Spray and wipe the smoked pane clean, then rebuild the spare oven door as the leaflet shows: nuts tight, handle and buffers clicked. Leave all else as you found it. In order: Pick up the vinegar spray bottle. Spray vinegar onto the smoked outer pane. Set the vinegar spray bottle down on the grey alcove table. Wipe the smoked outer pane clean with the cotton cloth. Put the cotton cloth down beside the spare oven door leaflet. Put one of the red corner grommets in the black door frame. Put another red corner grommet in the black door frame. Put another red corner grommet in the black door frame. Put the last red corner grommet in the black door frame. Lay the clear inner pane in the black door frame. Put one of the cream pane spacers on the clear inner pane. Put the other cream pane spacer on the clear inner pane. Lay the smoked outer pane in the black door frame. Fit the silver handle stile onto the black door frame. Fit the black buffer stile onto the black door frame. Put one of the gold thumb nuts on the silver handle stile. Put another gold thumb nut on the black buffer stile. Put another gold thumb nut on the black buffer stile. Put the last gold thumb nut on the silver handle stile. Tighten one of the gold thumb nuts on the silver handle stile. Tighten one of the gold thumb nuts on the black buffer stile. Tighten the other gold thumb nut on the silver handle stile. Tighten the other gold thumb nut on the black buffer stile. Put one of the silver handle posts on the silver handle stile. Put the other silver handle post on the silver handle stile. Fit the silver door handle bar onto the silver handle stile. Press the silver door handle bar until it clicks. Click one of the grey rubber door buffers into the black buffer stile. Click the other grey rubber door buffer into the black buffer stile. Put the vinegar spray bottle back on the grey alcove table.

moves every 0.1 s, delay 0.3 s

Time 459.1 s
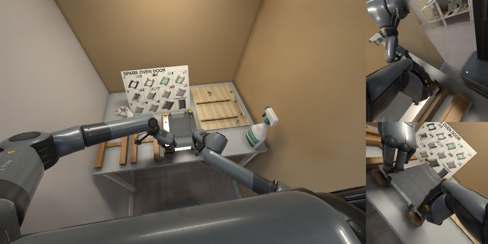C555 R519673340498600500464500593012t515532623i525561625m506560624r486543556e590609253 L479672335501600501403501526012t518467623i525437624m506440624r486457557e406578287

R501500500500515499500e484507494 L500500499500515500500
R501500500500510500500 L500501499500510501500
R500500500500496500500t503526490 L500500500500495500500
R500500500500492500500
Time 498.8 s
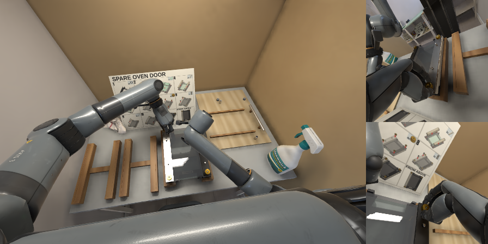C555 R517647353499600500520500598012t516532624i525562625m506560624r487542557e571615262 L477647348501600500431501572013t517467623i525437624m506439624r486458556e419576296

Rt500499500i500501500m500501500 Lt500501500i500499500m500499500
R499500500t500499500i500502500m500502500 Lt500501500i500498500m500498500
Rt500499500i500502500m500502500 Lt500501500i500498500m500498500
Rt500498500i500503500m500502500 Lt500502500i500497500m500497500
Rt501496500i500504500m500504500 Lt500503500m500497500
Rt501496499i500502500m500504499 Lt500502500i500499500
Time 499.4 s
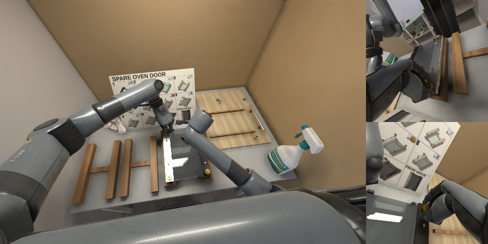C555 R517647353499600500520500598017t515530624i525564625m506563625r487542557e571615262 L477647348501600500431501572018t517470624i525435624m506437624r486458556e419576296

Rm500502500 Li500501500r500501503
Rt500499500r500499502 Lt500501500i500501500m500499500r500502506
R500500500500495499500t500501500r500499505 L500500500500495500500r500502507
R501500500500484500500r500499505 L500500500500484500500r500501506
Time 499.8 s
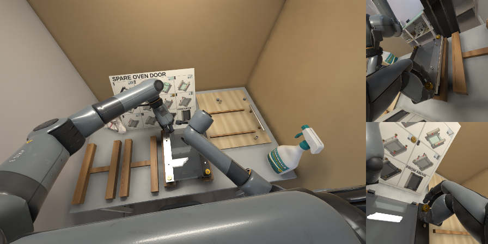C555 R517647353499600500520500598024t516526623i525567625m506567624r487542557e571615262 L477647348501600500431501572022t517472624i525433625m506434624r487458557e419576296

R501500500500471500500r500499506 L499500499500471500500r500500504
R501500499500457500500 L499500499500457500500r500500503
R501500499500449500500 L500500499500449500500e460506469
R501500499500447501500 L500500499500448500500
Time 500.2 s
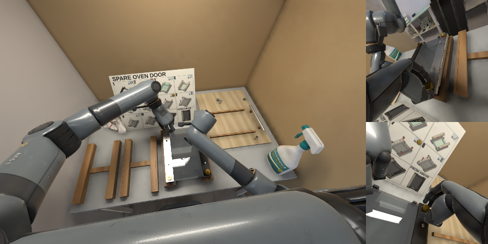C555 R517648353500600500496500600023t516527623i525567625m506566625r487541563e578613262 L477647348501600500416500554023t516473624i525434624m506434624r487460565e413578292

R501500500499448501500 L500500499500449500500e473513464
R501500500499450501500 L501500499501450499500e485525460
R502500501499450501500i500498499 L501500499501450499500
R501500501499449501500i500499500e501472540 L501499499501450499500
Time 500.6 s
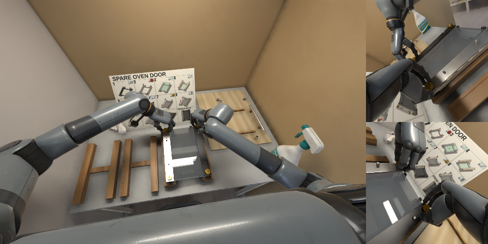C555 R517648353500600500427500569023t517527623i525568625m506566625r487540565e597599273 L476647348499600500402499480023t517473624i525434625m506434624r487460566e398582278

R501499501499449501500m500501500 L501499500501449500500e522543466
R500499500499447500500 L501500501501447500500
R500499501499446500500 L501500501501446501500
R499499501499445500500 L501500500501445501500
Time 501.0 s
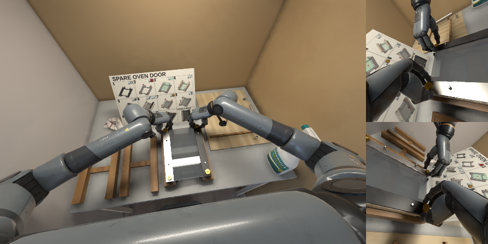C555 R518648353500600500400500499022t516527623i525567625m506566624r487540565e599587290 L477647348501600500443500418023t517473624i525434625m506434624r487460566e401597262

R500500500499447500500i500498499 L501500500501447501500e551523497
R500500500499457500500 L501500500500457502500
R499499500499469499500 L501500500500469502500
R499499500499483499500r500500501 L500500500500483501500
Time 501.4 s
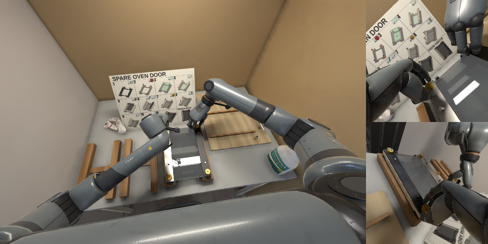C555 R518648353499600500432500427023t516527623i525567625m506567624r487540565e585583305 L477647348502600501520500402023t517473624i525434625m506434624r487460566e421611256

hold
Rr500500501
Rr500500501
Rt500502500i500498500m500497500 Lt500497500i500502500m500503500
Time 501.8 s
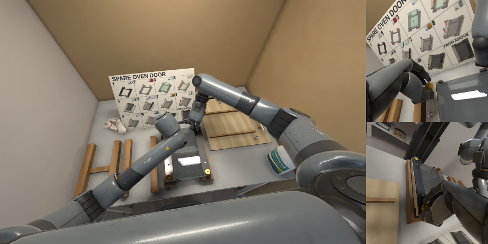C555 R518647353500600499456499410023t516527623i525566624m506567624r487540566e577581310 L477647348501600501548500412023t517473624i525434625m506434624r487460566e430613257

Rt500504500i500496500m500495500 Lt500494500i500505500m500505500
hold
Rt500504500i500496500m500495500 Lt500499500i500505500m500505500
Rt500499500i500501500m500498500 Li500500499m500505500
Rt501506498i500497499m500497498r500500499 L500500500t501494498i500503499m500502499
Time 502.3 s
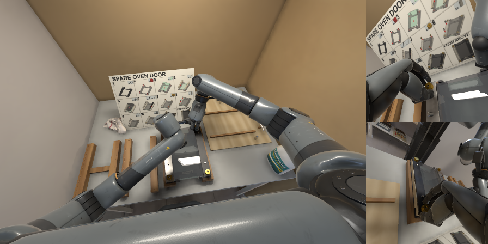C555 R517647353500600499456499410018t516529623i525564625m506563625r487540567e577581310 L477647348501600500548500412017t516470624i525436625m506437625r487460566e430613257

Rt502514496i499493498m500495497r500500497 Lt502485496i500506498m500504497r500500498
Rt502516495i499492498m500493497 Lt502483495i499507498m500505497r500500497
R500500500500502500500r500500497 L500500500501502500500
R500500500500511500500t501515495i499491497m500493497r500500497 L500500500501511500500i499507498r500500497
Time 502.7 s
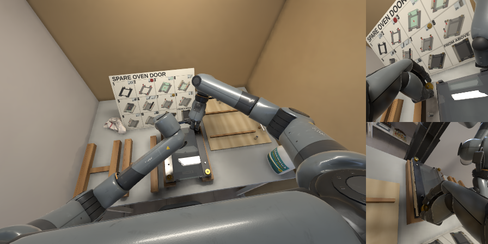C555 R517648353500600499456499410014t517531623i525563624m506561624r487540565e577581310 L477647348501600500548500412015t517469624i525437624m506439624r487460566e430613257

R500500499500523500500t501515495m500492497r500500497 L499500500500523500500i499508498r500500497
R500500499501537500500t502516495r500500497 L499500500500537500500t502483495m500506498e461488498
R500500499501548500500r500500497 L499500500500548500500t502481494i499510497m500507497r500500497
R500500500500554500500t503518494 L499500500500554500500t502480494m500508497
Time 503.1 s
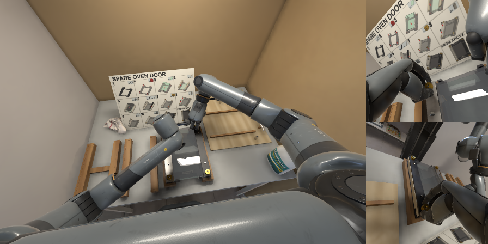C555 R517648353500600499440499420013t516532623i525562624m506561624r487540562e581582307 L477647348500600501531501405014t517468623i525438624m506439624r487460562e425612256

R500500500500554501500r500501498 L499500500500554500500r500499497
R500501500501553501500r500501498 L499500501500554499500
R500501499501552500500 L499500501499553499500
R500500499501550500500 L499501501499550500500t502481493r500499499
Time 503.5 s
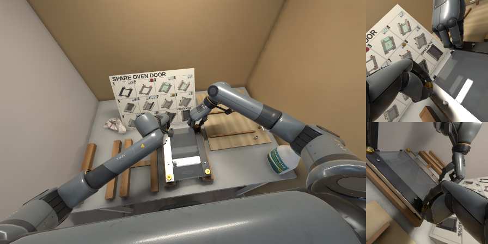C555 R517648353500600499401500484013t516532623i525562624m506561624r487540559e597586293 L477647348500600501457501410013t517468624i525437625m506440624r487459559e405601259

R499501500501550501500i499491497r500502499e497529462 L499501501499549500500
R499501500501551501500 L499501501499551500500
R499500500501553500500 L499500501499553500500
R499501500500554499500 L500500501499554499500
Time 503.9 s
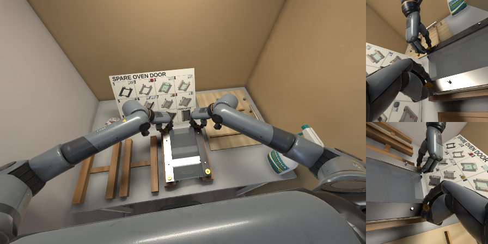C555 R517648353499600499418500558013t516532623i525562624m506561624r487542557e601593278 L477647348500600501406500466013t516467623i525437625m506440624r487458557e397583275

R499501500500554499500 L500500500499555499500
R499500500501546499500 L500500500499547500500
R499500500501535498500 L500500500499535501500
R500500500500521498500 L500500500500521501500
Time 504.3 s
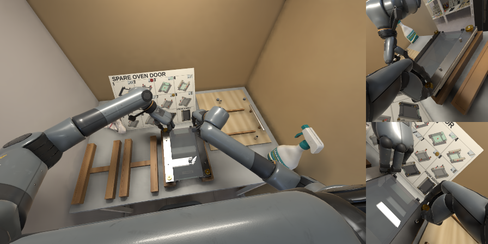C555 R517647353498600499485500599013t516532623i525562624m506561624r486543556e585610265 L477647348501600501411501545013t516467623i525437625m506439624r487458557e410578290

L500500500500508500500t502483494m500508496r500499499
R500500500500502499500 Lt502488496i499509497m500505497
Lt502487496m500506497
Rt503516495i499492498
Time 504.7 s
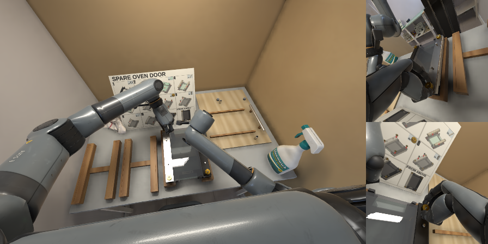C555 R517647353499600500519500598013t516532623i525562624m506561624r486543556e574614263 L477647348501600500431501573013t516467623i525437625m506439624r487458557e419576296

Rt501507498i500496499m500497499 Lt501494498i500504499m500503499
Rt500499500i500501500m500501500 Lt499500500i500499500m500500501
Lt500501500i500499500m500499500
Rt500499500i500502500m500502500 Lt500501500i500498500m500498500
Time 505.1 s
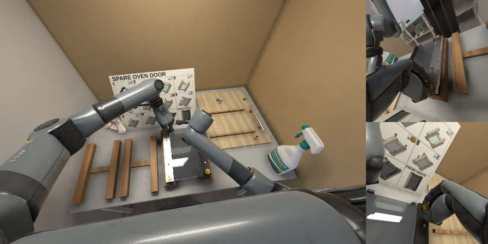C555 R517647353499600501520500598014t516531623i525563624m506561625r486543556e573614263 L477647348501600500431501572015t516468623i525436625m506439625r486457556e419576296

Rt500498500i500502500m500502500 Lt500502500i500498500m500498500
Ri500502500m500502500 Lt500503500i500497500m500497500
Lm500497500
Rm500502500r500499502 Li500499500m500498499
Rm500502500r500499505 Lm500499500r500501503
Rt501499500i500501500r500499505 Li500501500r500501505
R500500500500492500500m500501500r500499505 L500500499500492500500r500501505
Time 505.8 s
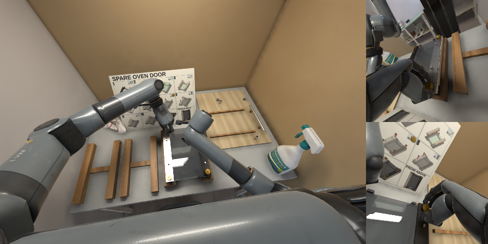C555 R517647353500600500520500598020t516528623i525566624m506564624r486543556e574614263 L477647348501600500431501572022t516472623i525432625m506434625r486457556e419576296

R500500500500480500500r500499505 L500500499500480500500t501501500r500501505
R500499499500466500500r500499504e536485504 L499500499500466500500r500501505
R500500499500454500500r500499503 L499500499500454500500r500501504
R501500499500448501500 L500500499500449500500r500501503
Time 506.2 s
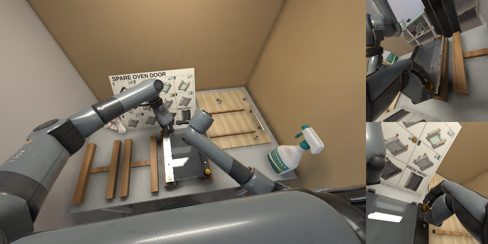C555 R517647353500600500511500599022t517528623i525566624m506566625r487541562e577613263 L477647348501600500425501566022t516472623i525433625m506434625r487458561e415578293

R501499500499447501500t500499501 L500500500501448500500e465504467
R501500500499449501500 L501500499501449499500e475514464
R501500501499450501500 L501500499501450499500e488527461
R502500501499450501500 L501500499501450499500
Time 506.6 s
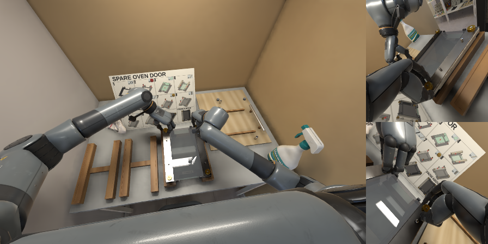C555 R517648353500600500445500583022t517528623i525567624m506566625r487540566e597600272 L477647348500600500400500503023t517473623i525433625m506434625r487460566e400581281

R502500502499450501500t499499500e495476537 L501500500501449499500
R501499501499449501500 L502500500501449500500
R499499500499446501500 L501500500501447500500
R499499501499445501500 L501499500501445501500
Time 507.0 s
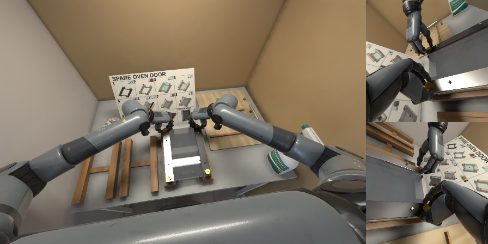C555 R518648353501600500403501522023t517527624i525567624m506566624r487540566e602585288 L477647348501600500426500433023t517473623i525433625m506434625r487460566e399593265

R499499501499446500500 L500500501500445501500
R499499500499450500500 L501501501500450501500
R499499500499460499500 L501500500501460502500
R499499500499473499500r500500501 L501499499501473502500
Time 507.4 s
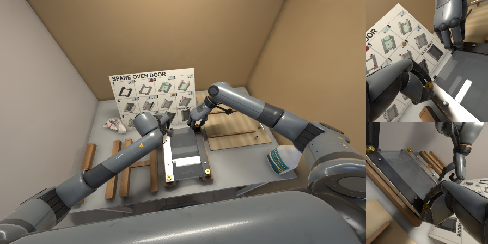C555 R518648353500600500416500445023t517527624i525567625m506566624r487540566e588582304 L477647348502600500497500400023t517473623i525433625m506434625r487460566e417609256

R500499500500487499500 L500500499500487501500
R500500499 L500500499
R500500499
R500500500500500500500
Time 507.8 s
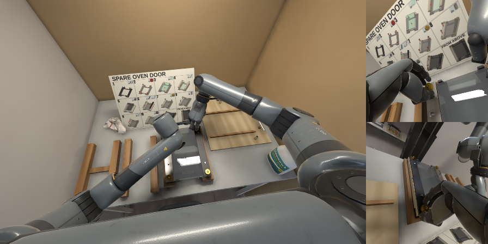C555 R517647353500600499455499411023t517527624i525567624m506566624r487540567e578580310 L477647348501600501547501412023t517473623i525433625m506434625r487460566e430613257

hold
hold
Rt500505500i500496500m500496500 Lt500496500i500505500m500505500
Rt500506500m500495500 L500500500t500495500i499506500
Ri500496500m500495500 Li499506500m500505500
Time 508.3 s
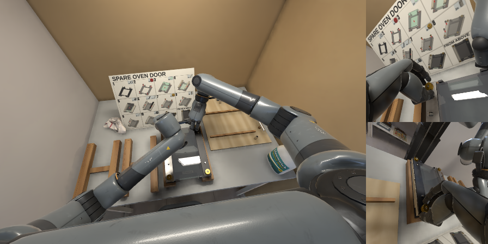C555 R517647353500600500456500410023t517527624i525567624m506566624r487540567e578580310 L477647348500600501548501412023t517473623i525433625m506434625r487460566e430613257

Rt500501500i500499500m500495500 Lt500501500i500501500m500505500
R500500500500504500500t501506498i500497499m500498499r500500499 L500500500500504500500t500501500i500501499m500506500
R500500500500515500500t501514496i500494498m500495497r500500497 L500500500500515500500t500493498i500506498m500502498
R500500499500528500500t502516495i499492498m500495497 L500501499500528500500t501485496i499509497m500504497r500500497
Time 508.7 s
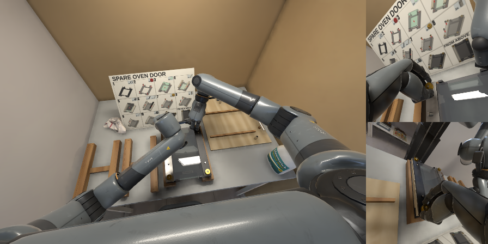C555 R517647353500600500456500410016t517530624i525564625m506562625r487540567e578580310 L477647348500600501548501412016t517471624i525437625m506439625r487460566e430613257

R500500499500541500500t502514496i499493498r500500497 L500500499500541500500t501483495e457486497
R500500499500550500500t502515496i499493498m500494498r500500497 L499500499500550500500t502483495i499509498m500505498r500500497
R500500499500554501500t503517495i499492498r500500497e539504466 L499500499500554499500t502482495i499510497m500507497r500500497
R500500499501554501500t503519494i499491497m500492497r500500497 L499500500500554499500t502481494i499512497m500508497r500500497
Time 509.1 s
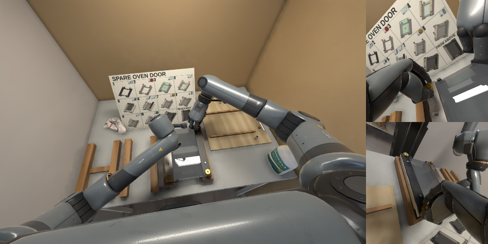C555 R517648353501600500424500435013t516532623i525563624m506561624r487540564e586582304 L477647348500600501510501400014t517470623i525438625m506440624r487460564e419610256

R500501499501553500500r500500497 L499500500500553500500i499512496m500508496r500500497
R500501499501551500500i499490497 L498500500499552500500r500500497
R499500499501550501500r500501497e507522463 L498501501499550500500
R499500499501550501500 L498501501499549500500r500499498
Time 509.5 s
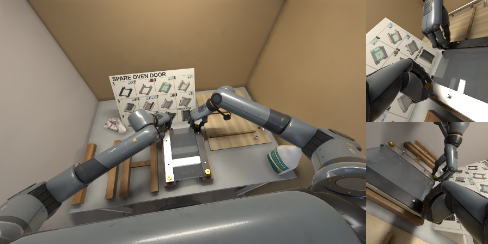C555 R518648353501600499401501510013t516533623i525563624m506561624r487540560e601584290 L477647348500600501434501425013t517469623i525438625m506440624r487460561e400595264

R498501499501551500500 L498500501499551500500e515480536
R498501500501553500500t504518494r500501499 L498500501499553499500
R499500500501555500500 L499500502499555499500m500508497r500499499
R499500501501553499500 L499500502499553500500
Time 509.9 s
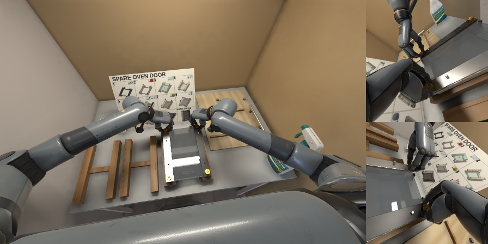C555 R517648353499600499435500576013t516533623i525563625m506561624r487541557e599597274 L477647348500600501400500491013t516469623i525438625m506440624r487459558e399581280

R499500501500543499500 L499500501499543500500
R499500500500531499500 L500500501499531501500t503482494r500499499
R499500500500517499500 L500500501500517501500
L500500501500506501500
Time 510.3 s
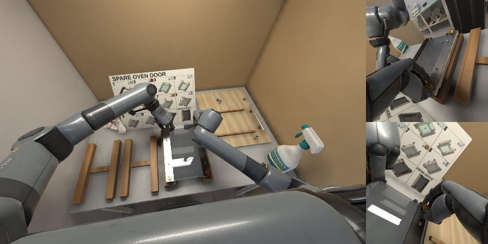C555 R517647353498600500505500600013t516533624i525563625m506561624r487542557e581612265 L477647348502600500421501561013t516468623i525438625m506440624r487458557e415578293

hold
R499500501500500499500
hold
Rt502514496i499493498m500494498r500501500 Lt501486496i499509497m500506497
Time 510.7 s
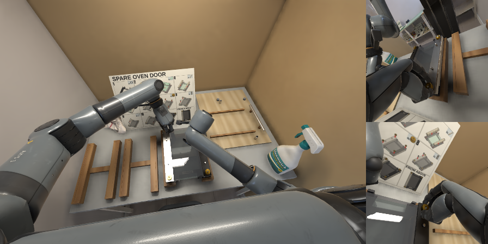C555 R517647353499600500520500598013t517533623i525563625m506561624r487542557e576613265 L477647348501600500431501573013t517468623i525438625m506440624r486457557e419577296

Rt501505499i500498499m500498499r500501500 Lt500495499i500503499m500502499
Rt500499500i500501500m500501500r500499500 Lt500501500i500499500m500499500
Rt500499500i500501500m500501500r500499500 Lt500501500i500499500m500499500
Rt500499500i500502500m500502500 Lt500502500i500499500m500498500
Rt501499500i500503500m500503500 Lt500502500i500498500m500498500
Rt501497500i500504500m500504500 Lt500503500i500497500m500497500
Rt501497499i500501500 Lt500502500
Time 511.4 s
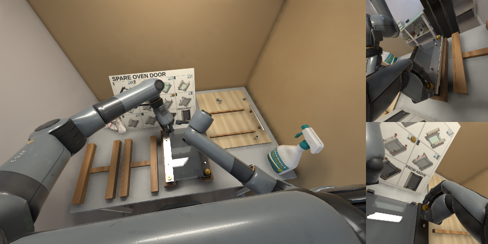C555 R517647353499600500520500598017t516530624i525564625m506563625r487542557e576613265 L477647348500600500431500573017t517470623i525436625m506438624r486457557e419577296

Rm500501500r500500501
Rt500499500r500499505 Lm500499500r500501504
R500500499500498500500r500498506 L500500499500498500500i500500499m500499500r500501505
R500500499500488500500r500498506 L500500499500489500500m500499500r500501505
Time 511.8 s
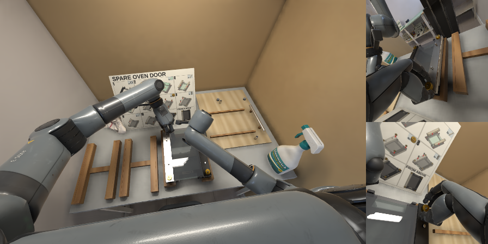C555 R517647353499600500520500598023t517527623i525567625m506566625r487542557e576613265 L477647348500600500431500573023t517473623i525433625m506435624r486457557e419577296

R501500500500476500500m500501500r500500505 L500500500500477500500r500501505
R501500500500463500500e540481506 L499500499500462500500r500501505e466506477
R501500499500452500500 L499500499501451499500r500501504
R501500499500448500500r500500501 L499500499501448499500
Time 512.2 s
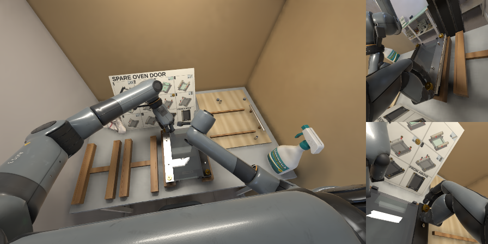C555 R517647353500600500501500600023t517527624i525566625m506566625r487540564e581611265 L477647348500600500419500559023t517473623i525433624m506434624r487459562e415578293

R501500500499448501500 L500500499500448500500
R502500501499449501500 L501500499500449499500e480519462
R503500502499450501500 L502500499501450499500i500501500e492530460
R502500501499450501500e503467538 L502500499501450499500
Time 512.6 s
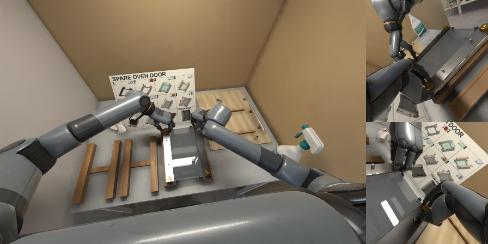C555 R517648353500600500433500574023t517527624i525566625m506567625r487540566e600597275 L476647348499600500401499487023t517473623i525433624m506434624r487460566e399581280

R502500501499449501500 L502499500501449499500
R500499501499448501500 L501500500501448500500
R499499501499447501500 L501500500501447501500
R499499501499445500500 L501500500501446501500
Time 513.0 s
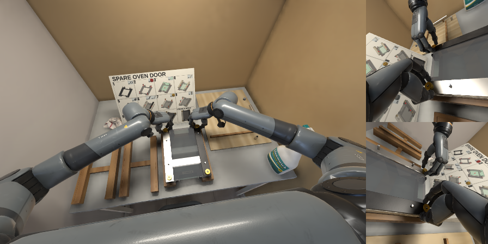C555 R518648353501600500400501507023t517527624i525566625m506566624r487540566e602582291 L477647348501600500437501422023t517473623i525434624m506434624r487460566e400595263

R500500500499445500500 L501501500501445501500
R500499500499452500500 L501500500500452501500
R500499501499464499500 L501500500500464501500
R499499501499478499500 L501500499500478502500
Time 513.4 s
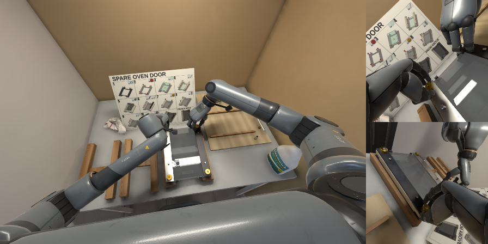C555 R517648353499600500427500432023t517527624i525566625m506567624r487540566e587580305 L477647348502600501513500401023t517473623i525434624m506434624r487460566e419610256

R499500500500491499500 L500500499500491502500
L500500500500498501500
R500499499
Rr500500501 L501500499500500500500
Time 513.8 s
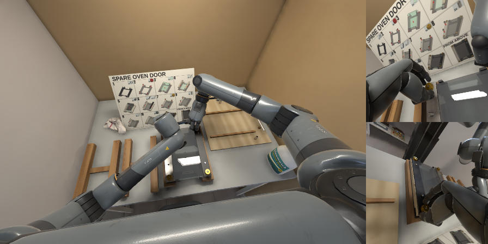C555 R517648353500600499455499411023t517527624i525566625m506567624r487540566e578579311 L477647348501600501548500412023t517473623i525434624m506434624r487460566e431613257

Rt500501500
Rt500505500i500495500m500495500 L500500500t500496500i500504500m500505500
hold
Rt500505500i500495500m500495500 Lt500496500i500504500m500505500
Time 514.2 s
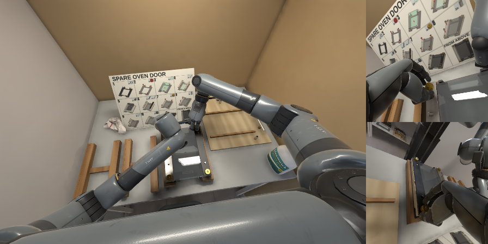C555 R517647353500600500455500410023t517527624i525566625m506567624r487540567e578579311 L477647348500600501548501412023t517473623i525434624m506434624r487460566e431613257

Rt500500499i500500499m500495500 Lt500501500i500504500m500505500
Rt500506498i500497499m500498499r500500499 Lt500499500i500501500m500501500
Rt501513496i499493498m500495497r500500497 Lt501491498i500503499m500503498r500500499
Rt501515496i499492498m500495497 Lt501483495i500506498m500506497r500500497
R500500500r500500497 Lt502480493i499509497m500508496
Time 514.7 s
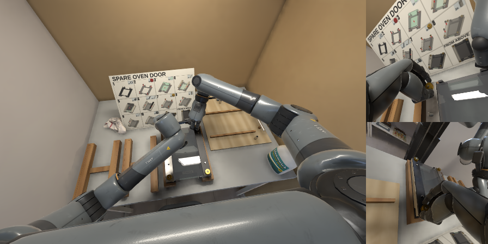C555 R517647353500600500455500410015t517530623i525563624m506562625r487540567e578579311 L477647348500600501548501412017t517471624i525437625m506439625r487460566e431613257

R500500500500507500500t502513496r500500497 L500500500500507500500r500500497
R500500500500518500500r500500497 L499500500500518500500t502481494i499510497m500509496r500500497e479495498
R500500499500532500500r500500497 L499500500500532500500t502482494
R500500499500545500500 L499500500500545500500r500500497
R500500499500552500500t502514496i499492498m500495498r500500497e541504469 L499500500500553500500m500508497r500500497e449477504
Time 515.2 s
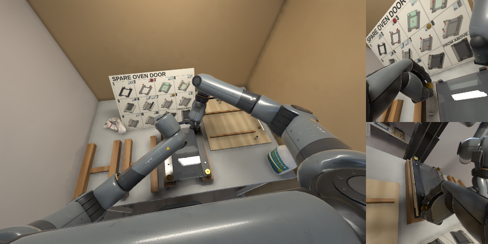C555 R517648353500600499448500414014t516532623i525563625m506562624r487540562e581579309 L477647348500600501541501409013t517468623i525438624m506440624r487460563e427612256

R500500499501554501500t503516495i499491497m500494497 L499500500500554499500
R500501499501553501500t503518494i499490497m500493497r500501498 L499500500500553499500r500499498
R500501499500551500500r500501498 L499500500500552499500
R500501499500549500500t503518494 L499500500499550500500
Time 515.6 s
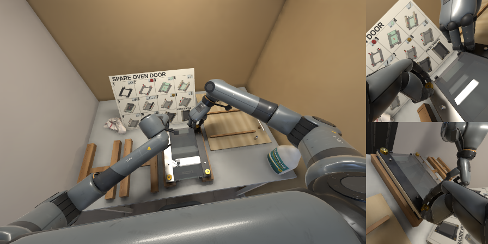C555 R517648353501600499406501467013t516532623i525563625m506561624r487540559e597581297 L477647348500600501473501404013t517468623i525438625m506440624r487460559e407603258

R499501499501549501500m500493497r500501499e506523465 L499501500499549500500r500499499
R499500499501549501500 L499501500499550500500
R499500499501551500500 L499500500499552500500
R498501500501554499500 L499500500499554499500
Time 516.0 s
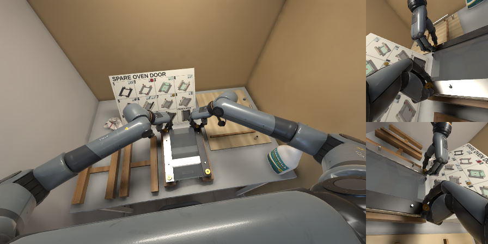C555 R517648353500600499409501542013t517532623i525562625m506561624r487541557e605586283 L477647348500600501414500450013t517468623i525438625m506440624r487459558e397585272

R498501500501555499500 L499500500499554499500
R499500500501551499500 L500500500499551500500
R499500500501541499500 L500500501499541500500
R499500500500528499500 L500500500499528500500
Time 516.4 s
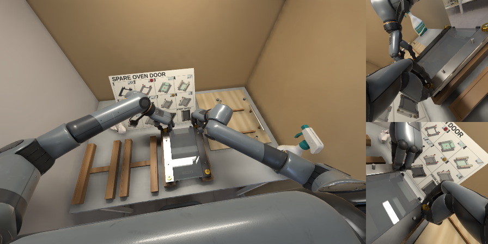C555 R517647353499600499466500594013t516532623i525562625m506561624r487542557e591605269 L477647348501600501403500526013t517468623i525438625m506440624r487458557e407579288

R499500500500514499500 L500500500500514501500
Rm500494498r500501500
Rt503517495
Rt503513496i499491497m500496498
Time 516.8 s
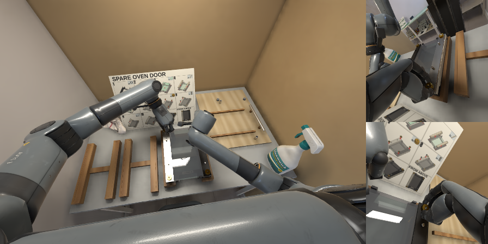C555 R517647353499600500519500598013t516532623i525562625m506561624r487542557e578612267 L477647348501600500431501572013t517468623i525438625m506440624r487458557e419577296

Rt502508498i500495498m500497499 Lt501488497i499507498m500506498
Rt500502500i500499500m500499500 Lt500497499i500502499m500501499
Rt500499500i500501500m500501500 Lt500501500i500499500m500499500
Ri500501500m500502500 L499500500t500501500i500498500m500498500
Rt500499500i500502500m500502500 Lt500502500i500498500m500498500
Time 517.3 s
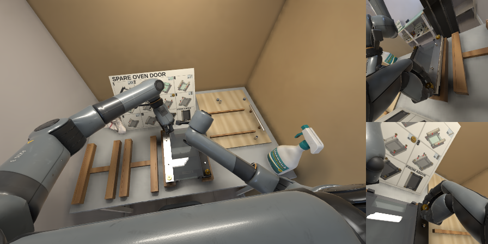C555 R517647353500600500520500598015t516531624i525564625m506562624r486543557e578612267 L477647348501600500431500573015t517469623i525437625m506439624r487458557e419577296

Rt500498500i500503500m500502500 Lt500502500i500498500m500498500
Rm500502500 Lt500503500i500498500m500498500
Ri500501500 Lt500501500
R500500500500497500500r500499501 L500500500500497500500
R501500500500487500500m500501500r500498504 L500500500500486500500m500498500r500501502
